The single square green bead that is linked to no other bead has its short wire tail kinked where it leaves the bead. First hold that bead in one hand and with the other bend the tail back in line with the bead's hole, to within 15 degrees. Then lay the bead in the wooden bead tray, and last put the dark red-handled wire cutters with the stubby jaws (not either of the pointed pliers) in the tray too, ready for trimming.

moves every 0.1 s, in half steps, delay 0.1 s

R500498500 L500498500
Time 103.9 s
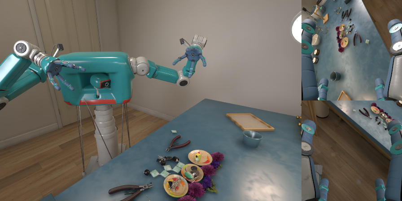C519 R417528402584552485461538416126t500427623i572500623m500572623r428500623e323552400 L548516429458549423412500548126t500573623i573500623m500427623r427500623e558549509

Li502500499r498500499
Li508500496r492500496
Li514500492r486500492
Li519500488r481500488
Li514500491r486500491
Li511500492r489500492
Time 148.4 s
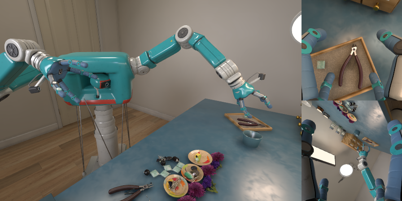C519 R444526363585549481530483594126t500427623i572500623m500573623r428500623e340537391 L617560398563575479527453416096t500556623i556500624m500447624r446500624e549484462

L497490502t500504500i528500493m500493500r473500494
L492474505i535500489r459500487
L484454508i533500486r467500489
L471442511i518500489r481500489
L458442515i509500493r492500493e489466542
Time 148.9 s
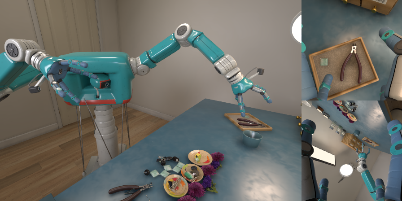C519 R445526363585549481530483594126t500427623i572500623m500573623r428500623e340537391 L612550400563574478527453416106t500560624i593500611m500441624r408500612e548480467

L448450519e494474551
L445462521r497500497e496480550
L450470518e495484541
L462478515r499500500e495490529
L479488508e498496515
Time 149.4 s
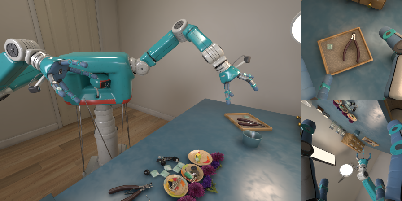C519 R444526363585549481530483594126t500427623i572500623m500573623r428500623e340537392 L600542404563574478527453416106t500560624i596500608m500440624r403500608e546474479

hold
hold
hold
hold
hold
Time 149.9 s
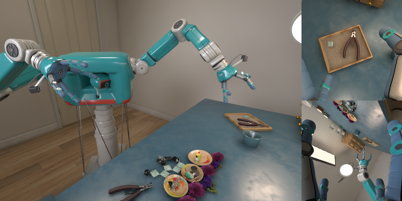C519 R445526363585549481530484594126t500427623i572500623m500573623r428500623e340537391 L600542404563574479527453416106t500560624i596500608m500440624r404500609e546474479

hold
hold
hold
hold
hold
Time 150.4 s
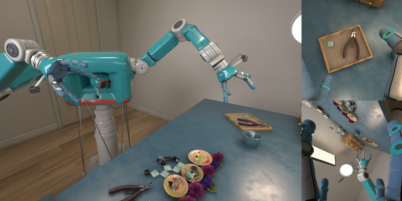C519 R445526363585549481530483594126t500427623i572500623m500573623r428500623e340537392 L600542404563574479527453416106t500560624i596500608m500440624r404500609e546474479

done
